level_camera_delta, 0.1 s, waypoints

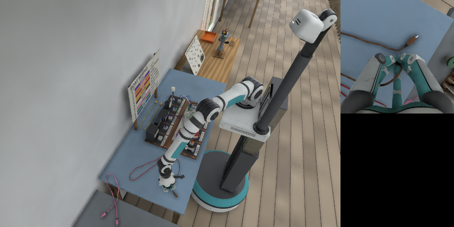R 45 1355 542, 14 99 -10, -82 5 -57, 13, tips 0 -15 147, 13 -5 147, 9 12 147, -9 11 146, -14 -4 147. Base. Camera 2196, 3 76 65, 100 -4 0

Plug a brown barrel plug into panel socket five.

R500499501502500503494t500503499i496502498m497496498r503497498l505501498 B501500500
